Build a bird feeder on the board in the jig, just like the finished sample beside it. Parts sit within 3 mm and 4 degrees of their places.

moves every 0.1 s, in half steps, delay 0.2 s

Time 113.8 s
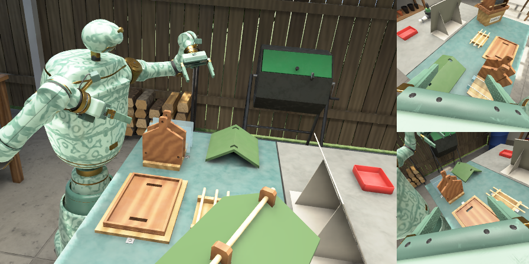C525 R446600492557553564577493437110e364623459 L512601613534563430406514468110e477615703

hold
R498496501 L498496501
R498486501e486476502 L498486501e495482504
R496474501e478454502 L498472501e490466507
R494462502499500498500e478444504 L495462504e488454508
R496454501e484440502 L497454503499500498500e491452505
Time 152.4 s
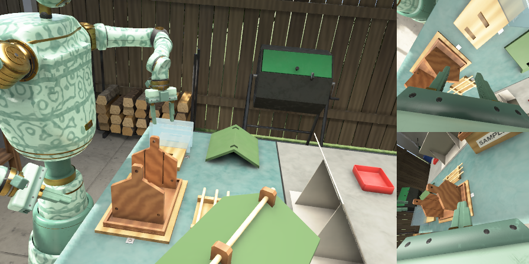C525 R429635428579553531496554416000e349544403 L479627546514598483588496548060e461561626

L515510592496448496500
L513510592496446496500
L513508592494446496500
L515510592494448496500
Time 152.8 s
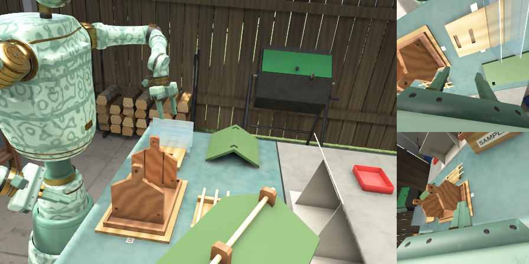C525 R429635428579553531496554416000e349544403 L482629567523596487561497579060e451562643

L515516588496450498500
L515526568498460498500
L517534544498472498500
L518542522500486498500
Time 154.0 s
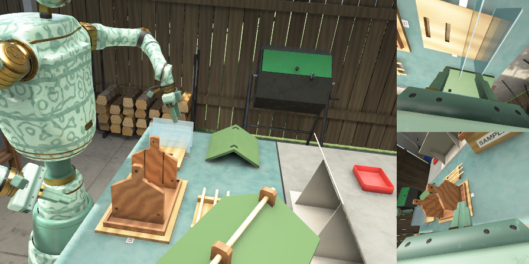C525 R429635428579553531496554416000e349544403 L489644593531595496512500599060e439568655

L502504500500500500470
L504512500
L508524500
L512532498
L512536498
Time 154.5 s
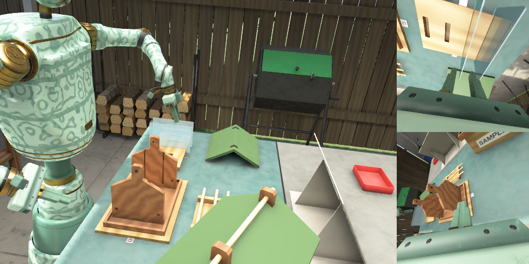C525 R429635428579553531496554416000e349544403 L490646593531595496512500599030e439569655

L512536498
L510532498
L508526498
L504518500
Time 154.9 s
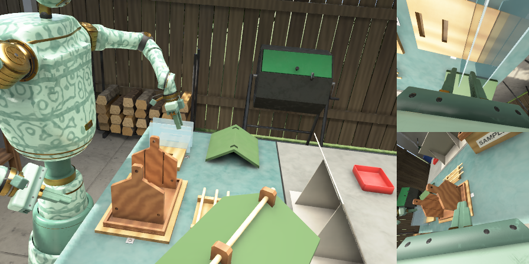C525 R429635428579553531496554416000e349544403 L493654593531595496512500599030e441572652

L502510500
hold
hold
L500500500
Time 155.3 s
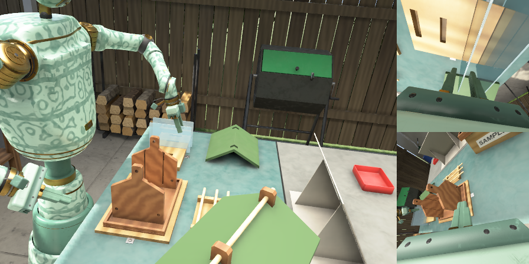C525 R429635428579553531496554416000e349544403 L494658592531595496512500599030e443575651

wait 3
L500498500500500500470
hold
hold
L500500502
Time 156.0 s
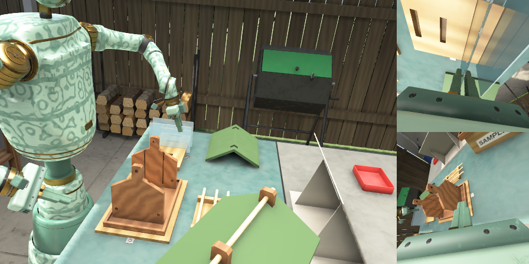C525 R429635428579553531496554416000e349544403 L494658592531595496512500599003e443575651

hold
hold
L500494502
L500486502
L500472502e502480502
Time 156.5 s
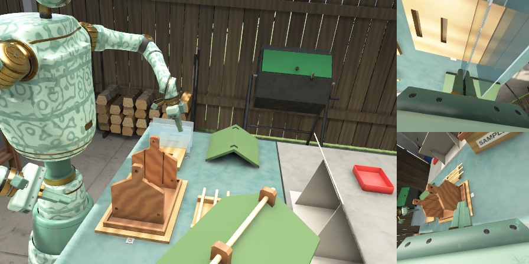C525 R429635428579553531496554416000e349544403 L494658592531595495513501599003e442575651

L500460502502500500500
L498448494502504500500
L496436482502508500500
L496420468500514500500
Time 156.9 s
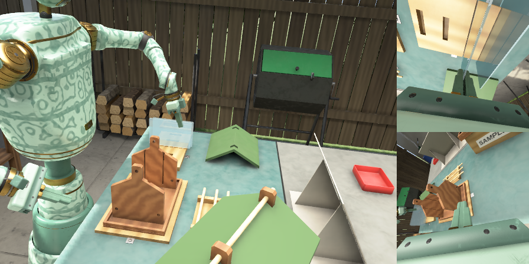C525 R429635428579553531496554416000e349544403 L494651592531595496513500599003e442571652

L495412456500520500500
L493414450500526500500
L493422446500530500500
L495436440500538500500
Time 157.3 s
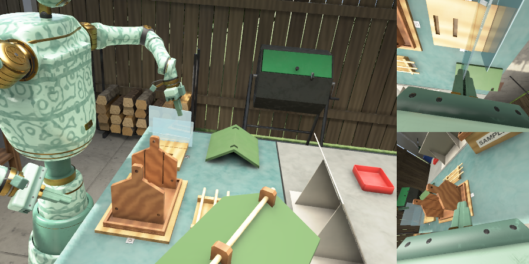C525 R429635428579553531496554416000e349544403 L493633584531595493525500597003e443565652

L495450436500546500500
L495460434500550500500
L497466436500552500500
L495468436500552500500
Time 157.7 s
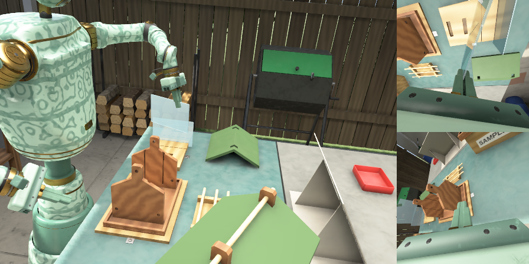C525 R429635428579553531496554416000e349544403 L492620571527595484553499585003e448559647

L495468434500552500500
L495470434500552500500
L495470438498552500500
L493470438498552500500
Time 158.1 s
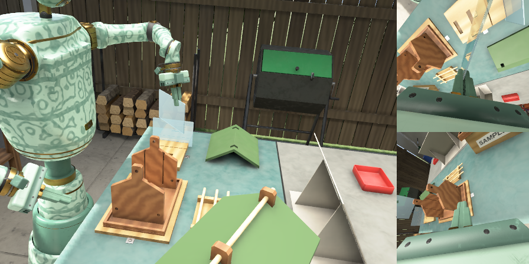C525 R429635428579553531496554416000e349544403 L491613556518595475582499557003e454557639

L493472438500550500500
L491476430500544500500
L487480420500538500500e527488430
L483488410500530500500
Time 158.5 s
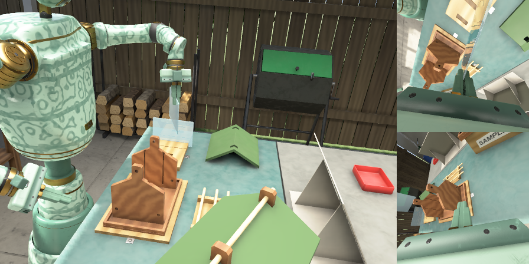C525 R429635428579553531496554416000e349544403 L490607542507595470598500521003e460557629

L481492404500522500500
L479496400500518498500
L479498396500516498500
L479500396498512500500
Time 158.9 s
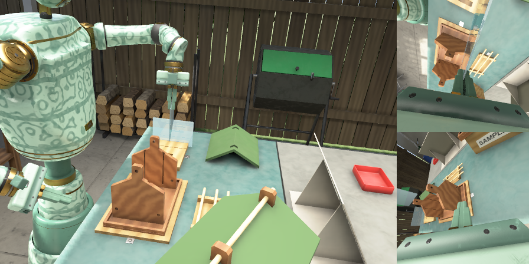C525 R429635428579553531496554416000e349544403 L486605522500595469600500500003e466555611

L480500396498510500500
L480502396498508498500
L477506398498504498500
L479512408
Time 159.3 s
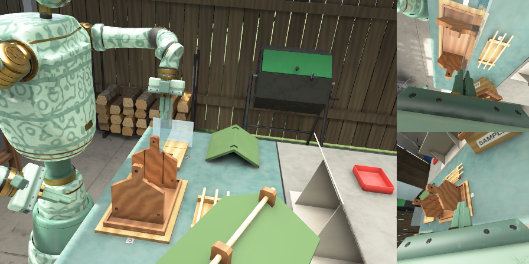C525 R429635428579553531496554416000e349544403 L482605498496595470599500489003e467555588

L483516424
L491520448
L494522470
L498518488
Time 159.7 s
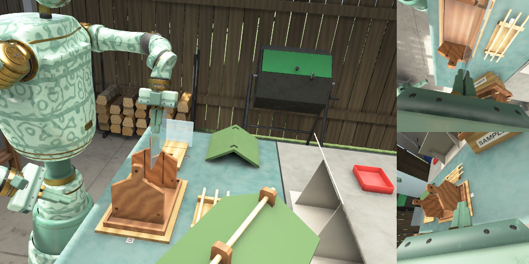C525 R429635428579553531496554416000e349544403 L478608479496595469599500487003e463558568

L502512500
L502504502500500500500
L500500502
hold
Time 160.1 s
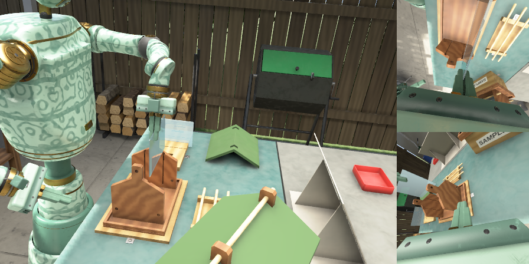C525 R429635428579553531496554416000e349544403 L478612477497595469599499488003e461560564

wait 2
L500500502
L498504502
L498508502
L498508502
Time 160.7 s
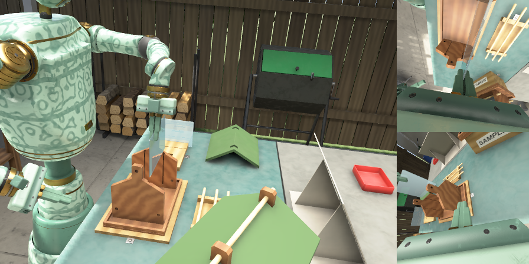C525 R429635428579553531496554416000e349544403 L478612477497595469599500488003e461561564

L498508502
L498508502
L498508500
L498506500
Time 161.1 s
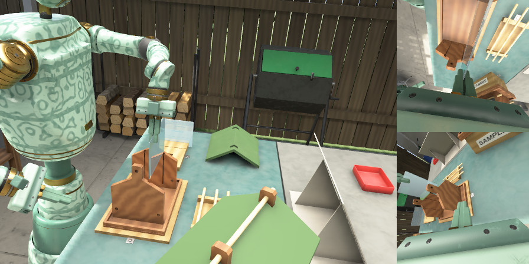C525 R429635428579553531496554416000e349544403 L477614477497595469599500488003e462562565

L498506502
L500506502
L500506500
L500508500
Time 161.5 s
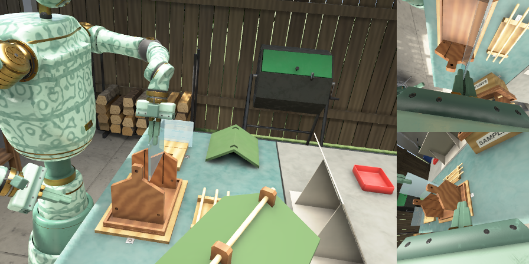C525 R429635428579553531496554416000e349544403 L477616477497595469599500488003e462563565

L500508502
L498508502
L498510500
L500510500
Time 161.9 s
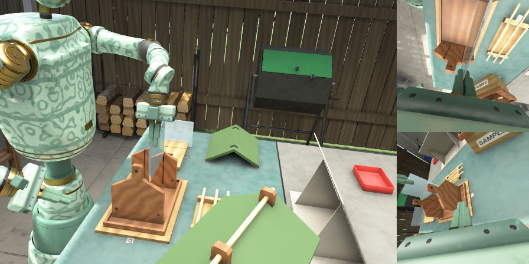C525 R429635428579553531496554416000e349544403 L477618477497595469599500488003e462564565

L500508500
L500508502
L500506502
hold
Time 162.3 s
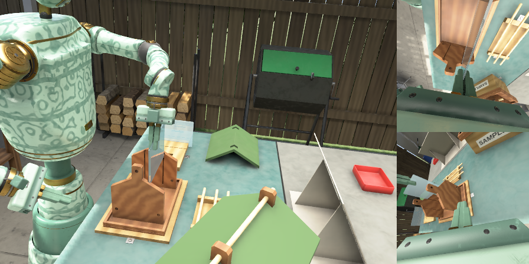C525 R429635428579553531496554416000e349544403 L477620477497595469599500488003e461565564

hold
hold
L498506500
L498516500
L500530500
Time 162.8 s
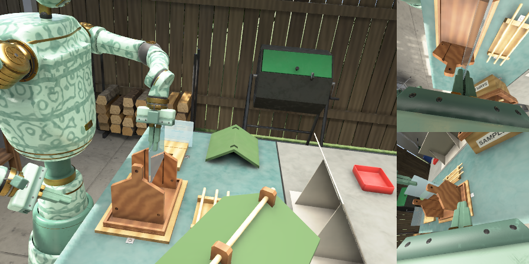C525 R429635428579553531496554416000e349544403 L477621477497595469599500488003e461566564

L500542502
L498548502e496522498
L500550500e494522496
L500550500
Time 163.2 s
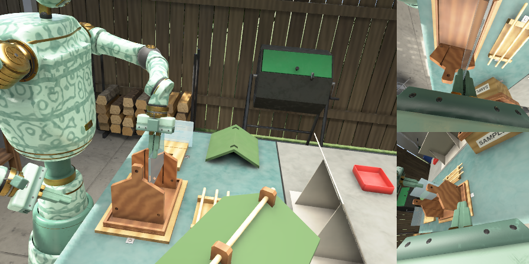C525 R429635428579553531496554416000e349544403 L477629477497595469599500488003e461570564

L500548502
L498548502
L500546502
L500538500
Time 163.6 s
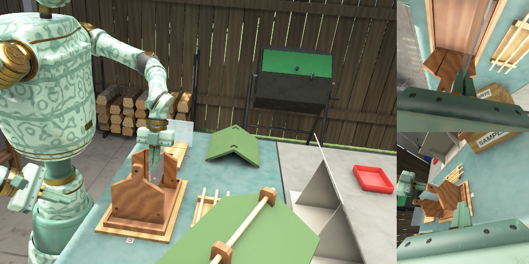C525 R429635428579553531496554416000e349544403 L477640477497595469599500488003e459576563

L500530500
L498522500
L500516502
L500510502
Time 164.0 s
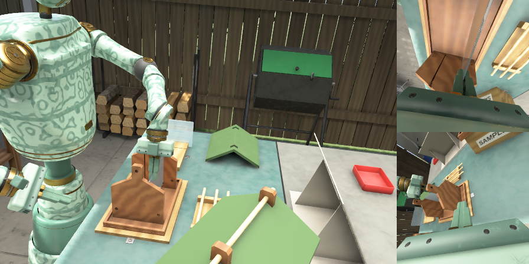C525 R429635428579553531496554416000e349544403 L477649477497595469599500488003e457581562

L498506500
L498502500
hold
hold
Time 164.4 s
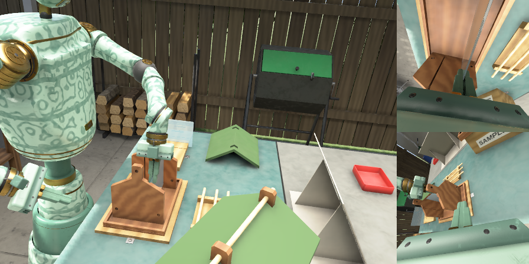C525 R429635428579553531496554416000e349544403 L477651477497595469599499488003e456583561

L500500502500500500528
hold
hold
L500498500
hold
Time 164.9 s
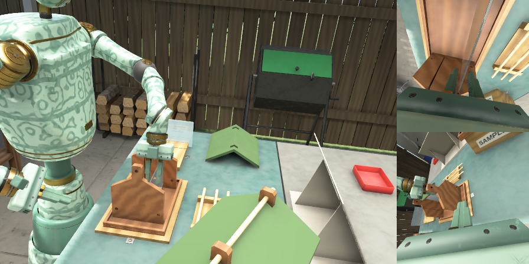C525 R429635428579553531496554416000e349544403 L477651477497595470599499487031e456583561

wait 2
L500492500
L500482500
L500468502
L500454504
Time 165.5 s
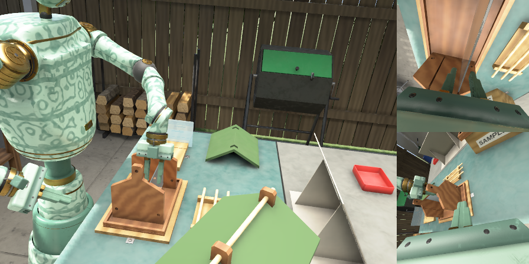C525 R429635428579553531496554416000e349544403 L477650477497595469599499488031e457583561

L502444508500498500500
L502440520500496500500e522458528
L507438540500492500500e527456548
L511442560500488502500e531454564
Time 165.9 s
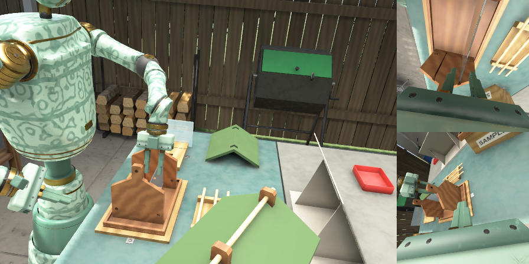C525 R429635428579553531496554416000e349544403 L477641478497595469599499488031e459577564

L517444578500484502500e529458582
L519444588500482502500e525458588
L519448594500480502500
L515460598502476502500
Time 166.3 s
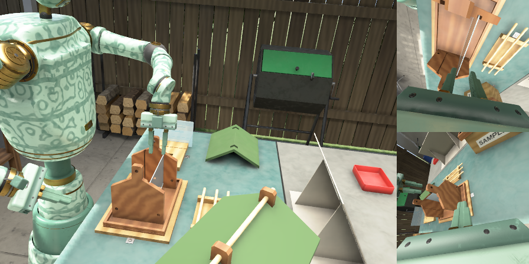C525 R429635428579553531496554416000e349544403 L480628490500595469600499497031e465568578

L513476600502470500500
L511496602502466502500
L508508606500462502500
L506514610500458502500
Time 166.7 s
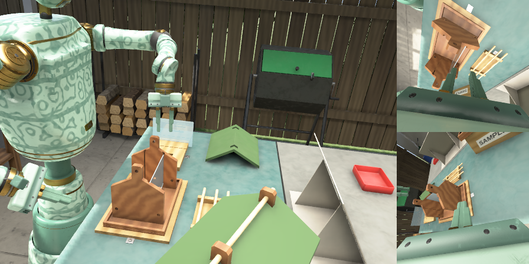C525 R429635428579553531496554416000e349544403 L483619511506595469599499516031e468559599

L506516610502458502500
L506516610502458500500
L504516610502458500500
L504516612502458502500
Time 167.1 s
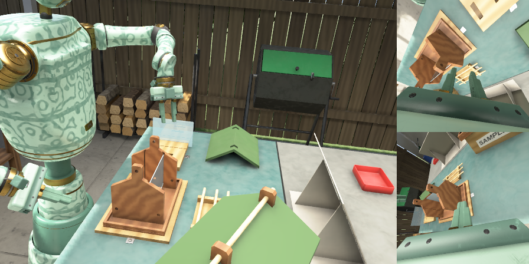C525 R429635428579553531496554416000e349544403 L485621535515595472589500545031e463558620

L506516612502456502500
L506516610500456500500
L506518612500458500500
L504518614502458502500
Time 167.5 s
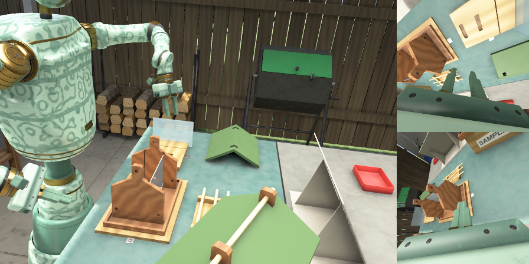C525 R429635428579553531496554416000e349544403 L486624559523595478570500571031e454558639

L504516614502456502500
L504516612502456500500
L504518608502458500500
L507520598500462500500
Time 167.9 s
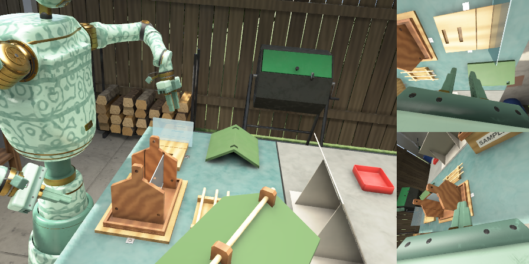C525 R429635428579553531496554416000e349544403 L487628584528595486543500590031e440560655

L509530574500472500500e466502522
L511540550502480500500e486506508
L516544526e504508498
L514544508500496500500e514514490
